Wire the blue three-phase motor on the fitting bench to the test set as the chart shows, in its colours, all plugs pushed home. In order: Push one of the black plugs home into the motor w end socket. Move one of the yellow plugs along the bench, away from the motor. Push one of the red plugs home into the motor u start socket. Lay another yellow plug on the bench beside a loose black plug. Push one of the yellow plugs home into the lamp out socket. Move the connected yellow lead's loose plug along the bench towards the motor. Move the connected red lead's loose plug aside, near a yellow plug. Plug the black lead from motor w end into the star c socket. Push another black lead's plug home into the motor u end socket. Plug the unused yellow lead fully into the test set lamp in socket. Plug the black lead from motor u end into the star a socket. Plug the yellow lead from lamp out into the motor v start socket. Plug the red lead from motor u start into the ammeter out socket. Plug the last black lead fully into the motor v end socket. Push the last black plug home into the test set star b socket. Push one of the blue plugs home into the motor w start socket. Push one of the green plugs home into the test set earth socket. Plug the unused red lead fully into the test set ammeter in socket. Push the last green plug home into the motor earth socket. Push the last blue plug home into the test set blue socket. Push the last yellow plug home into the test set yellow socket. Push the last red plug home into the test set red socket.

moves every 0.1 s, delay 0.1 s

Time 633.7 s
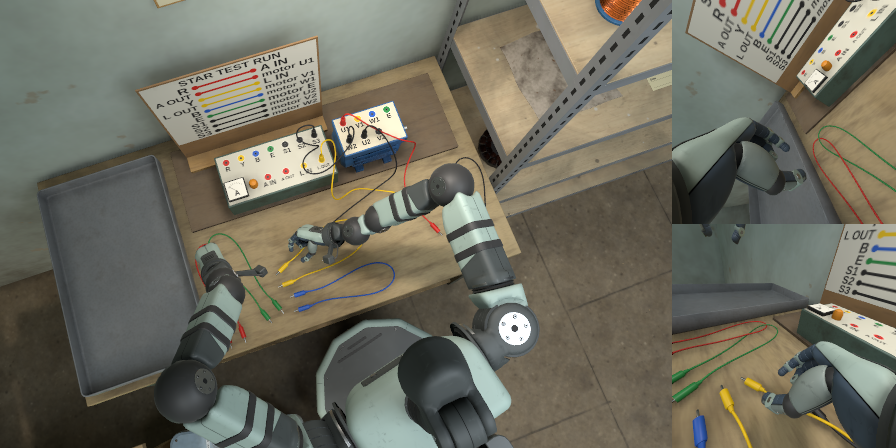C577 R472847310458575449425503566017t513519604i512560605m506536562r492534555e558756328 L429807296493599490553495415018t512482604i513439605m506464562r492466555e444708231

R493522497498503505500 L512500493502487487500
R499512499499502503500 L512500493502487487500
L512501492501487488500
L512501492501488488500
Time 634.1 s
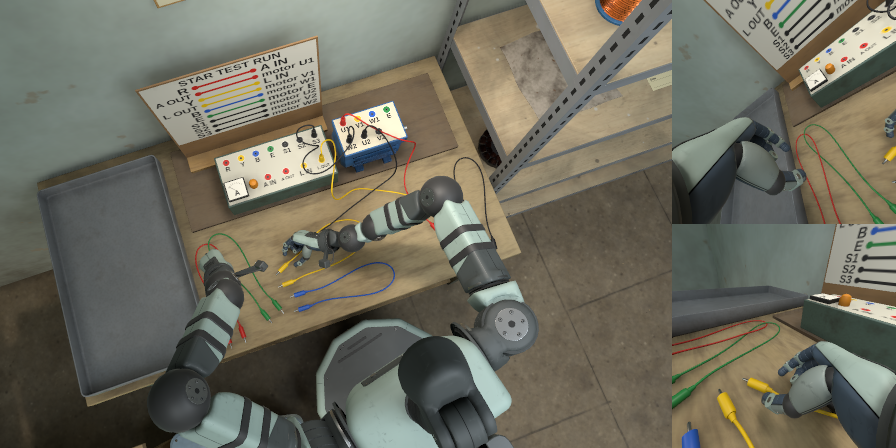C577 R469855309451570449428500569017t513519604i512560605m506536562r492534555e555769325 L435807293514599493567486428018t512482604i513439605m506464562r492466555e441708228

L511501492502488487500
L511502492502487487500
L511502492502487488500
L512503492502487488500
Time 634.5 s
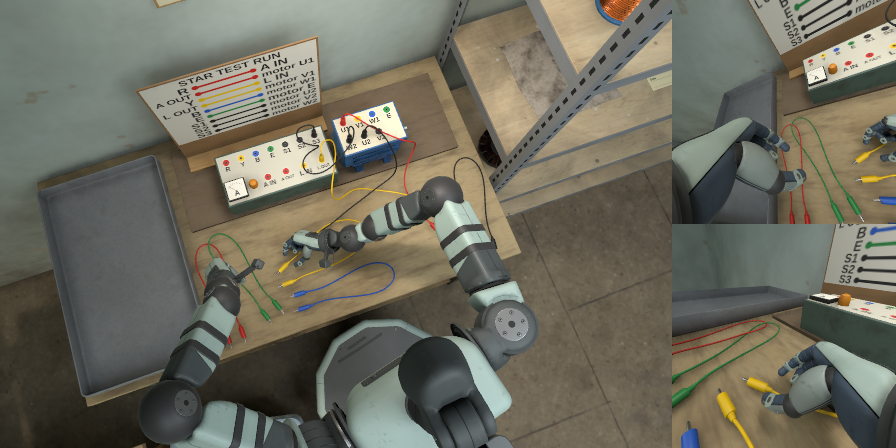C577 R469855309451571449428500569017t513519604i512560605m506536562r492534555e556769325 L440808290533594500576473441018t512482604i513439605m506464562r492466555e438709224

L512503493502487488500
L512503492501487487500
L512503492501488487500e488511489
L512503492502488488500
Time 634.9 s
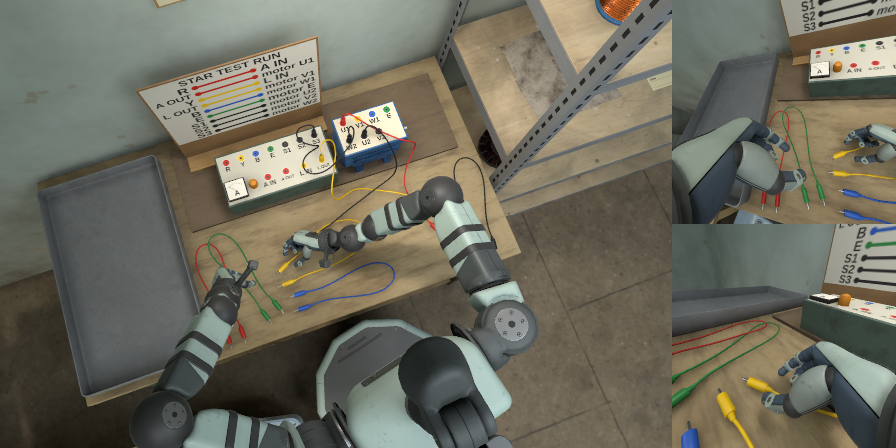C577 R469855309451571449428500569017t513519604i512560605m506536562r492534555e556769325 L446810287549586511580460456018t512482604i513439605m506464562r492466555e434712219

L511504492502487488500
L512505492502487488500
L512505493502487488500
L511505493501488488500
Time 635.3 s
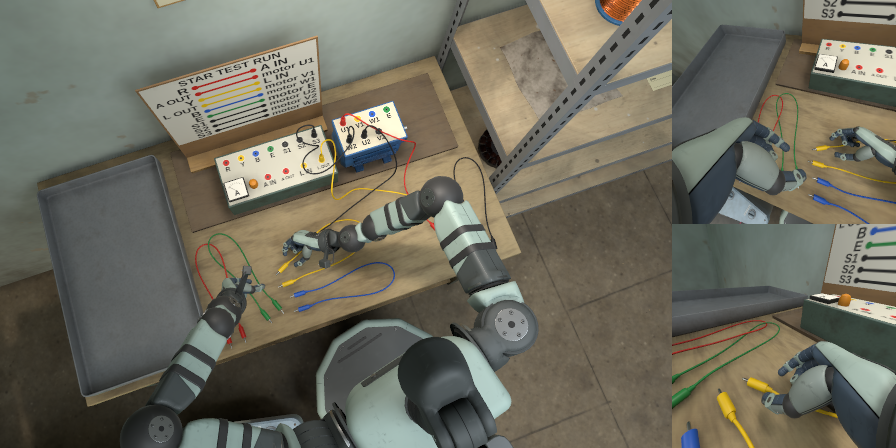C577 R469855309451571449428500569017t513519604i512560605m506536562r492534555e556769326 L451812285561575524579446470018t512482604i513439605m506464562r492466555e429717214

L509506494501490490500
L507507495501493493500
L505506497501495495500
L504503498
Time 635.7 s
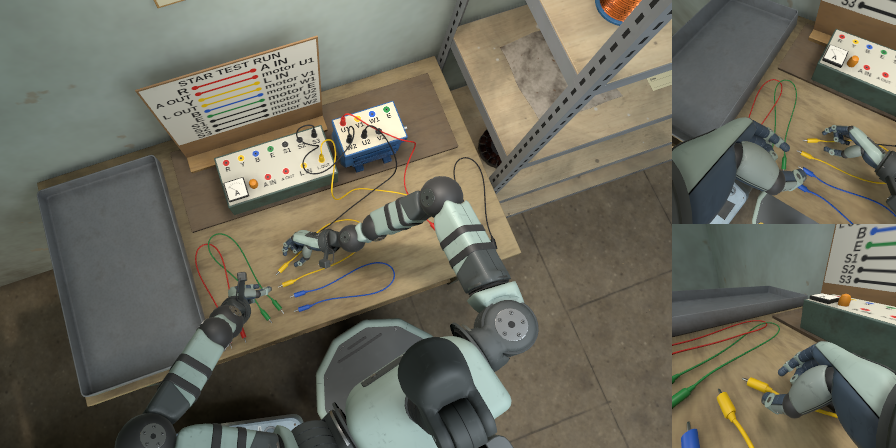C577 R469855309451571449428500569017t513519604i512560605m506536562r492534555e556769326 L455814283567566534574436480018t512482604i513439605m506464562r492466555e426721211

hold
L501500499
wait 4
L502499500
hold
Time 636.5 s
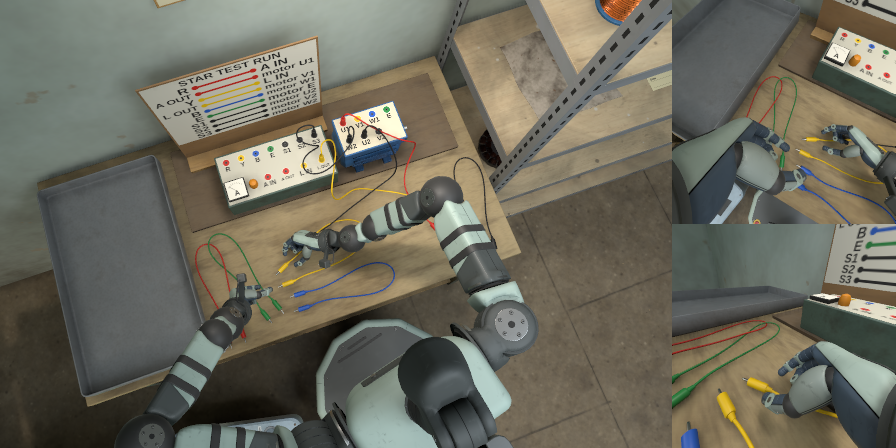C577 R469855309451571449428500569017t513519604i512560605m506536562r492534555e556769325 L455815283567565535573435481018t512482604i513439605m506464562r492466555e425722210

hold
hold
R496502496t500503500i500497500
R491504493500501500500t500502500i501498500
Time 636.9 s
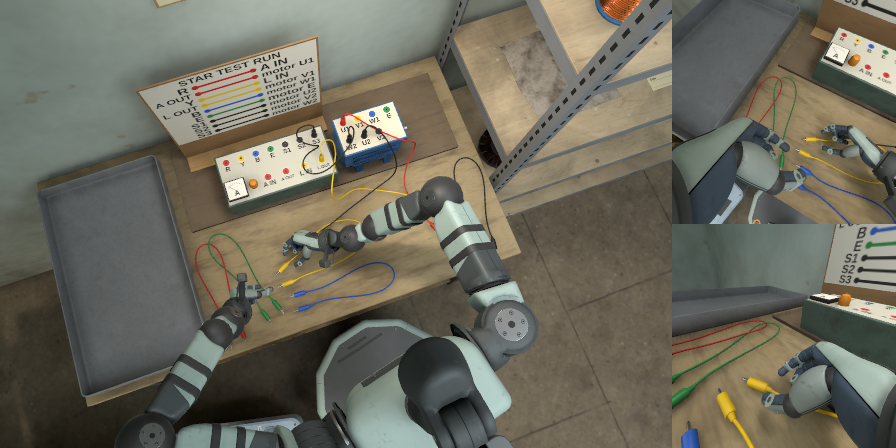C577 R469855309451571449428500569017t513519604i512560605m506536562r492534555e556769325 L455815283567565535573435481018t512482604i513439605m506464562r492466555e425722210

R490507492t500509498i501492498m500500498r500500499
R492510493501501500500t500501500i500498500m499500500r500500501e494513494
R496510495t500505499i500496499r500500499
R499508497t500497501i500503501m500500501r500500501
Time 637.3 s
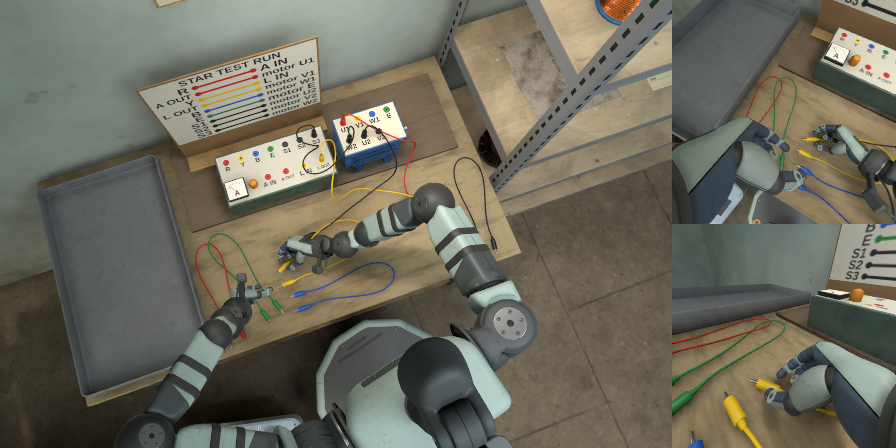C577 R464859306450571450429500570009t513524604i513555604m505536562r492534555e552773323 L455815283567565535573435481018t512482604i513439605m506464562r492466555e425722210

R500505499t500502500i500499500
Rt500497501i500502501
hold
Rt498497501i499501501 L501500500
Rt498500500i499500500
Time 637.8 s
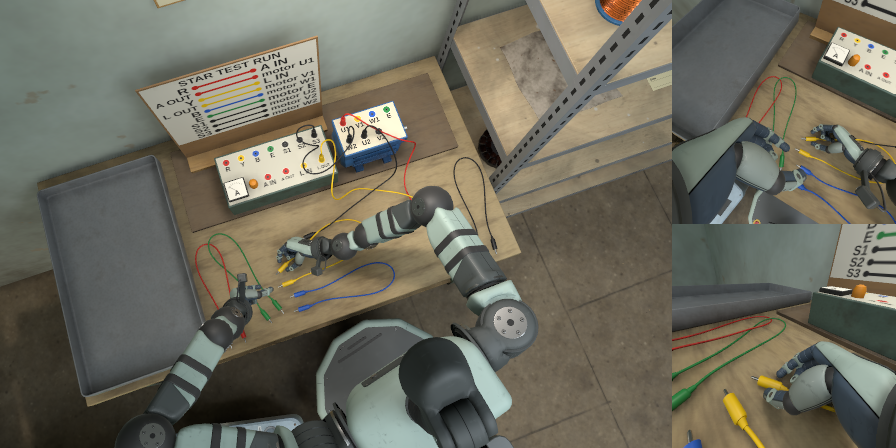C577 R464860306450571450429499570010t514524604i513556605m505536562r492534556e551775322 L455815283567565535573435481018t512482604i513439605m506464562r492466555e425722210

Rt499504500i500496500
Ri500495500
R502502499t499505500
Rt498504500i500494500
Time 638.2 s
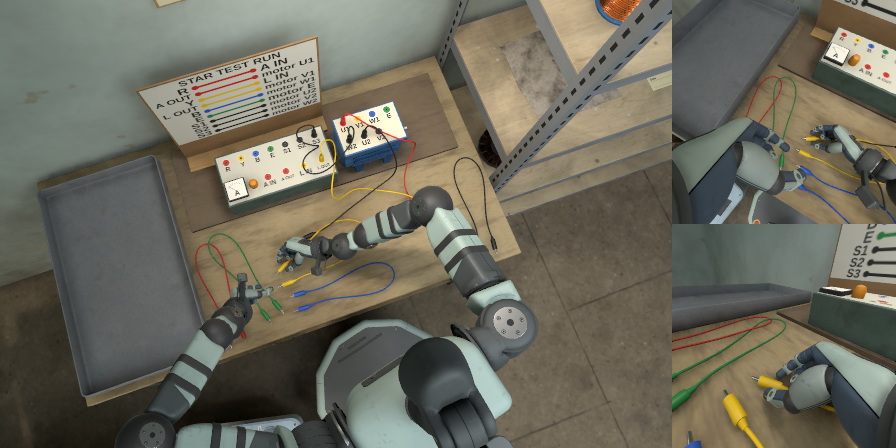C577 R464860306450571450429499570007t514525605i513554606m505536562r492534556e551775322 L455815283567565535573435481018t512482604i513439605m506464562r492466555e425722211

Rt499504500i501494500
Rt499505500i501493500
Rt499502499i500496499
Rt499509497i501490496m500500499r500500499
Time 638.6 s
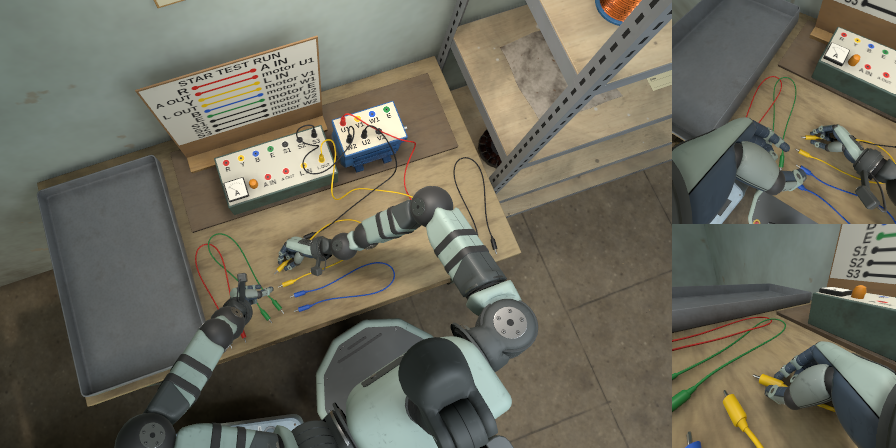C577 R464860306450571450429499571003t514528605i514550607m505536562r492534556e551775322 L455815283567565535573435481018t512482604i513439605m506464562r492466555e425722211

Rt500516494i502483493m500500497r500500497
Rt501521492i504479491
Ri504481491m500500497
Ri504480491m500500497r500500498
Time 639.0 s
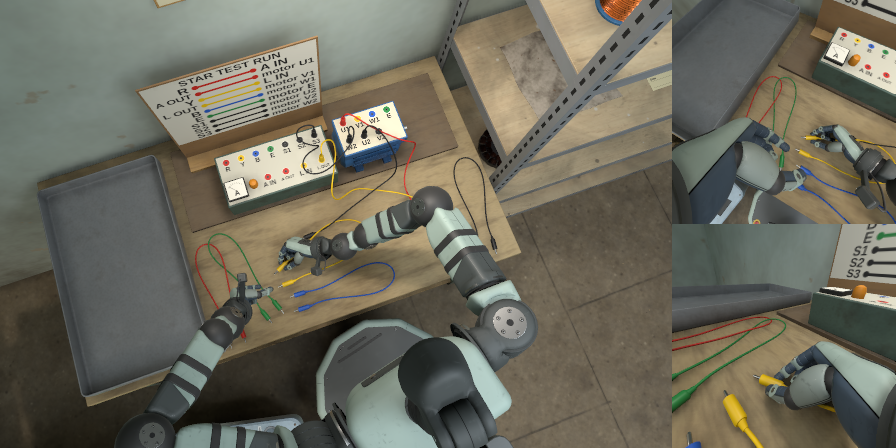C577 R463860306450571450429499570001t514529605i513549606m505536560r492534554e551775322 L455815283567565535573435481018t512482604i513439605m506464562r492466555e425722211

Rt501520492r500500498
Rm500500497r500500498
hold
Rm500500497r500500498
R502500499
R502491499501500499500
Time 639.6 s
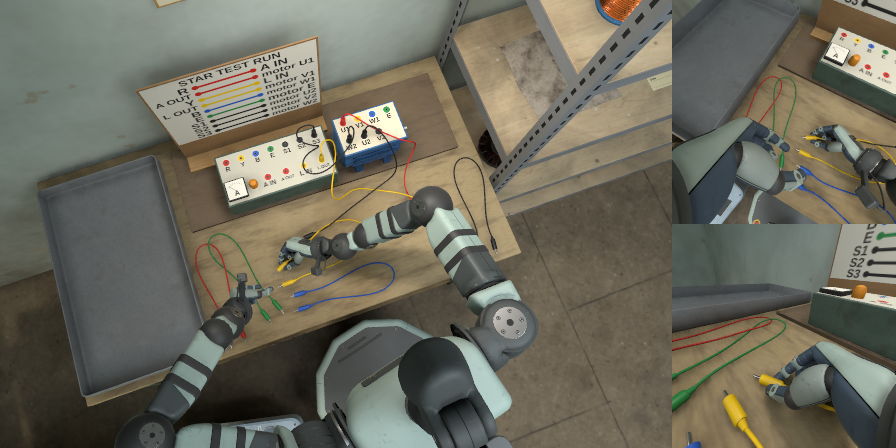C577 R463860306450571450429499571001t514529605i513549605m506537555r492534551e551775322 L455815283567565535573435481018t512482604i513439605m506464562r492466555e425722211

R502478499503499498500m500501498r500501498
R501463499509496497500t500514495i502486495
R501454499514494495500t500509497i502491497r500501498
R501451500515493494500
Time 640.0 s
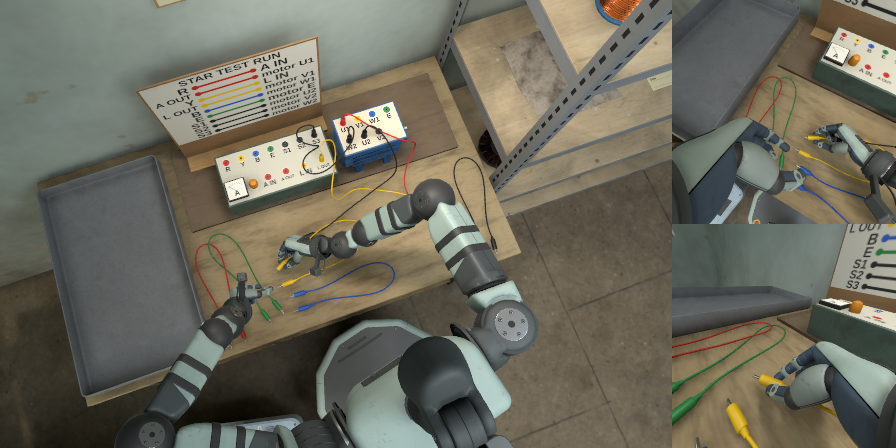C577 R464851306453575454427497569001t514529605i513549606m506537553r492535548e551766324 L455815283567565535573435481018t512482604i513439605m506464562r492466555e425722211

R501450502516493494500t500510496i502489496r500501499
R502452506516493494500t501513496i502487495
R503453510516492493500t501515495i502485494e503451491
R505455514516493493500t501513496i502487496
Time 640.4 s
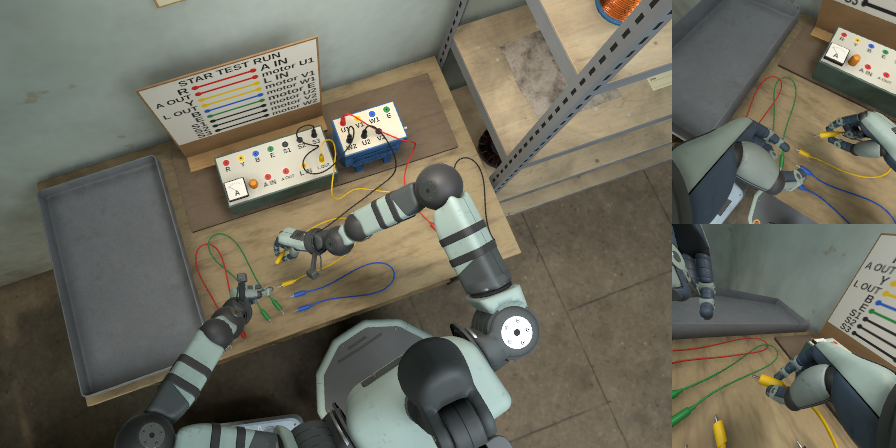C577 R464831308464588469420488559002t513529604i514549606m506538553r492536547e550742323 L455815283567565535573435481018t512482604i513439605m506464562r492466555e425722211

R506457519516493494500t501510497i501491497
R506460523515493494500
R507462528516493494500i501490496
R508467532516493494500
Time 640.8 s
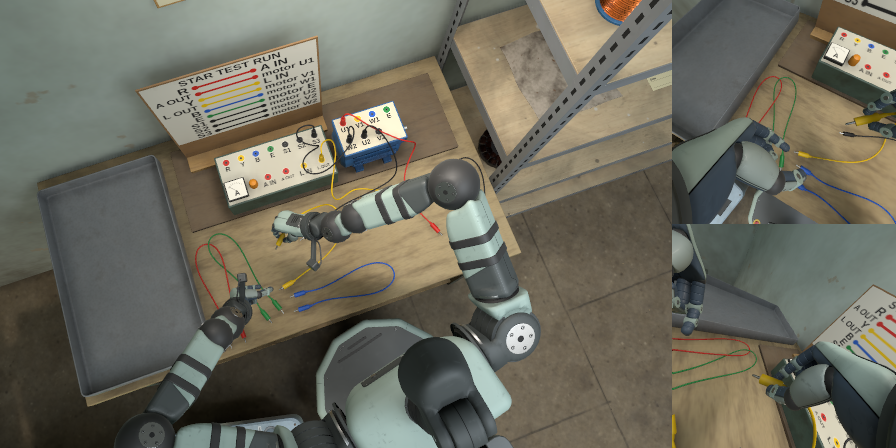C577 R466812316476596488413484546002t513529604i513549606m506538553r492536547e553723318 L455815283567565535573435481018t512482604i513439605m506464562r492466555e425722211

R509471535516493494500
R509475538516493494500
R509479540516493494500
R510485541515493494500
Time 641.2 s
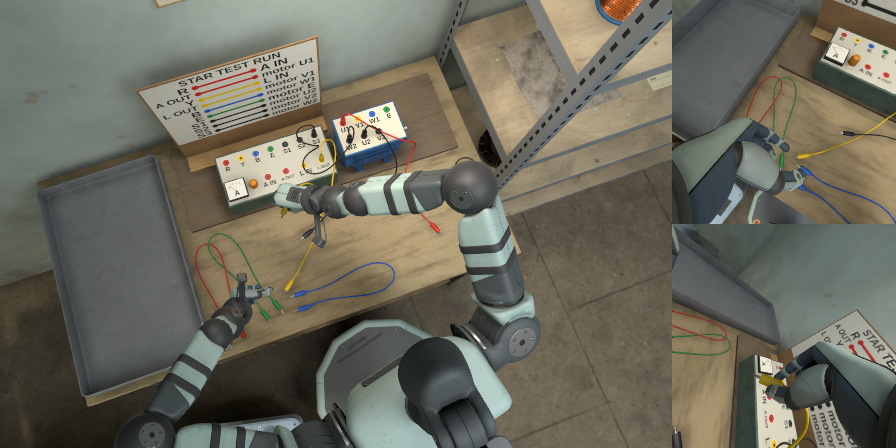C577 R470799333485598510407483532002t513529604i513549606m506538553r492536547e557713313 L455815283567565535573435481018t512482604i513439605m506464562r492466555e425722211

R511490542516493494500
R511498543516493494500
R510507541516494494500t501512496i502488496
R509518538516493495500t501511497i502489497
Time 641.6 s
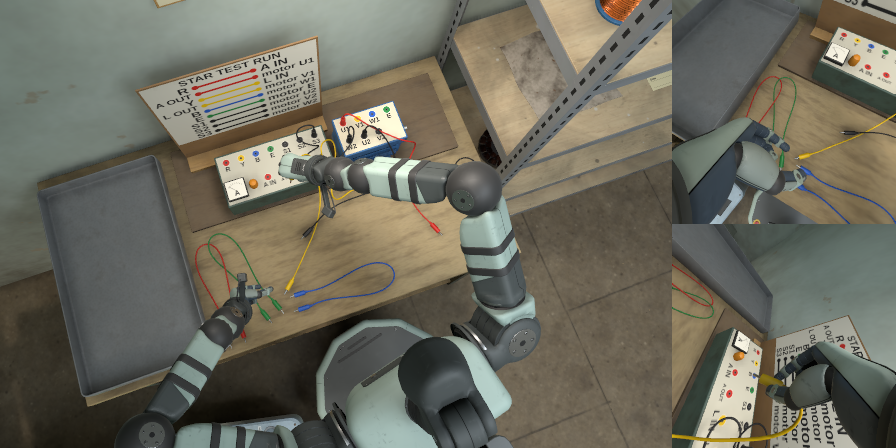C577 R474795352492594532403486518002t514529605i513549606m506538553r492536547e558712312 L455815283567565535573435481018t512482604i513439605m506464562r492466555e425722211

R508528532516493495500t501513496i502487496
R506538522516493494500t501515495i502485495e485529511
R504543513516493494500t502517494i503483493
R503542505515494495500t502518493i504481492
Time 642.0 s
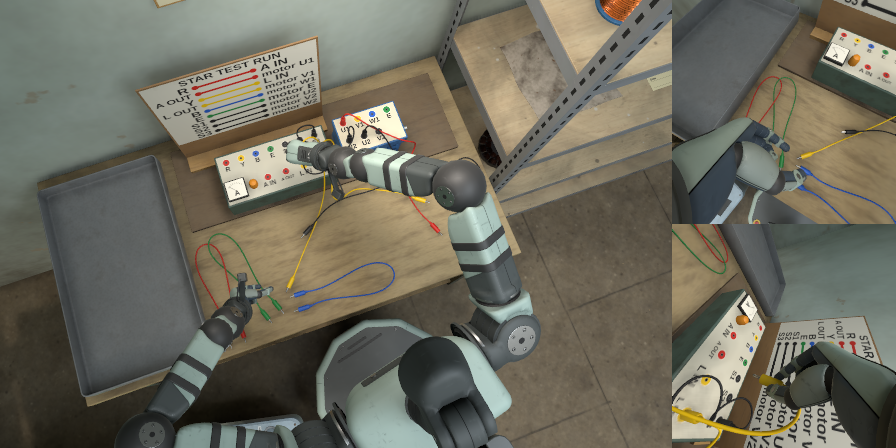C577 R477807367496585553400492504001t514529605i513549606m506538553r492536547e553721316 L455815283567565535573435481018t512482604i513439605m506464562r492466555e425722211

R502538500513495496500t501512496i502487495
R501531498510496497500t500510497i501491497
R501521499506497498500i502490497
R501511499503499499500
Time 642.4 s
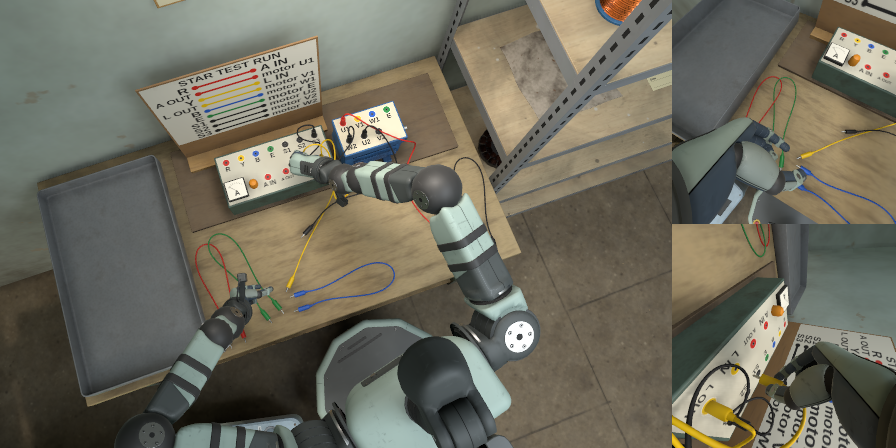C577 R478824369496573568400499495002t514529605i513549606m506538553r492536547e545732318 L455815283567565535573435481018t512482604i513439605m506464562r492466555e425722211

hold
R502499499500500500500
hold
hold
